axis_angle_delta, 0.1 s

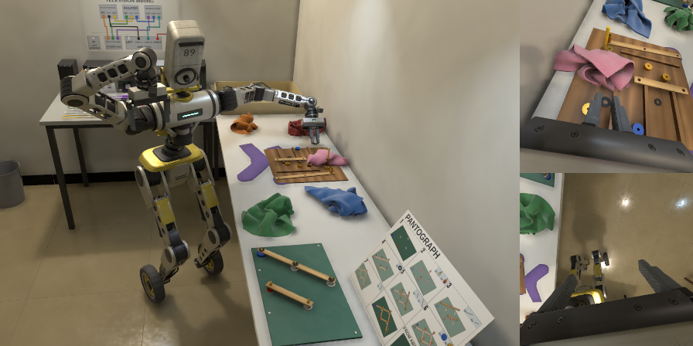R 331 -269 422, 0 0 -100, 0 -100 0, 110. L 227 644 68, 65 -34 -68, -46 -89 0, 18. Base. Camera 1547 -787 999, -67 55 -51, 61 79 5

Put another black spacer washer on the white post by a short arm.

right position: 0.0 0.0 0.0
left position: -0.3 -0.2 0.3; rotation: 0.49 0.83 -0.24 2.1; gripper: 1.4
base: 0.0 0.0 0.0
